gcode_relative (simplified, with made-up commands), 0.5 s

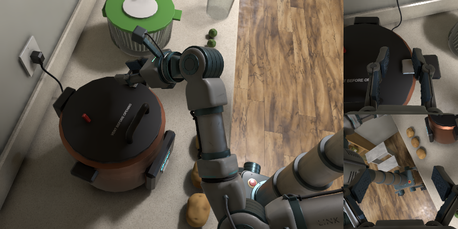R 390 -159 584, -7 74 -66, 91 -22 -35, 96. L 640 106 294, 79 -14 -60, -16 -99 1, 38. Camera 443 510 849, 9 -51 -86, -95 -30 7

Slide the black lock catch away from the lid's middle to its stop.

T1 G91 G1 X-0.3 Y-0.9 Z-0.1
T2 G91 G1 X-5.3 Y-39.3 Z-34.8 A-0.4 B-1.5 C-4.0 S38.0
